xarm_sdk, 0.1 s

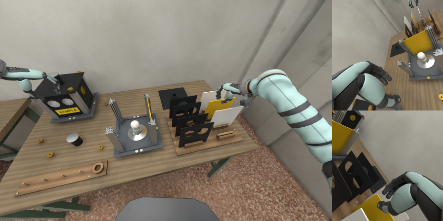R 547 -237 1019, 15 9 -98, 84 50 18, 16, tips 12 25 104, 17 53 105, 3 54 105. L 438 425 1122, 0 0 -100, -82 57 0, 34, tips 13 -16 104, 18 -63 106, 3 -62 105. Base. Head 2 42. Camera 128 3 1394, 67 2 -74, 3 -100 0
right.set_servo_cartesian([547.3, -237.2, 1018.6, 169.8, 0.0, 120.9])
right.set_gripper_position(166)
right.move_thumb(12.3, 25.2, 104.2)
right.move_index(17.3, 53.5, 105.2)
right.move_middle(3.5, 53.7, 105.2)
left.set_servo_cartesian([438.5, 425.5, 1122.5, 179.9, 0.0, -124.8])
left.set_gripper_position(359)
left.move_thumb(12.8, -15.9, 104.3)
left.move_index(17.6, -63.0, 105.9)
left.move_middle(3.3, -62.2, 105.0)
base.move(0.0, 0.0, 0.0)
head.move(1.9, 41.8)

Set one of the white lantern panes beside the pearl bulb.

right.set_servo_cartesian([551.1, -284.1, 1009.2, 169.9, 0.0, 110.4])
right.move_thumb(12.3, 24.8, 103.9)
right.move_middle(3.7, 53.5, 105.2)
left.set_servo_cartesian([438.4, 425.6, 1122.6, 179.8, 0.1, -124.8])
left.set_gripper_position(361)
left.move_thumb(13.2, -15.6, 104.4)
left.move_index(17.5, -63.1, 105.9)
left.move_middle(3.4, -62.0, 105.0)
head.move(2.0, 41.8)
